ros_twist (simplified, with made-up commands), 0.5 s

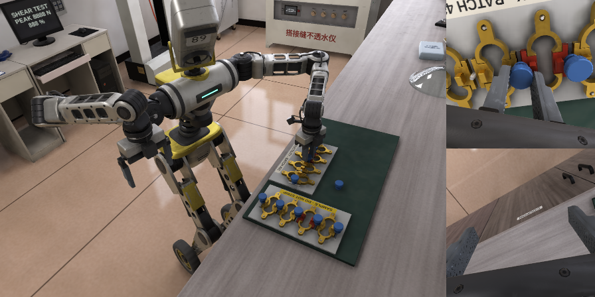R 292 -362 297, 0 0 -100, 0 100 0, 110. L 408 209 58, 0 0 -100, 11 99 0, 26. Base. Camera 934 -608 881, -61 48 -63, 66 74 -8

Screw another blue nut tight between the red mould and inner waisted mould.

right_twist: {linear: {x: 0.000, y: 0.000, z: 0.000}, angular: {x: 0.00, y: 0.00, z: 0.00}}
right_gripper: {position: 0.110}
left_twist: {linear: {x: 0.000, y: 0.000, z: 0.000}, angular: {x: 0.00, y: 0.00, z: 0.73}}
left_gripper: {position: 0.041}
cmd_vel: {linear: {x: 0.000, y: 0.000}, angular: {z: 0.000}}
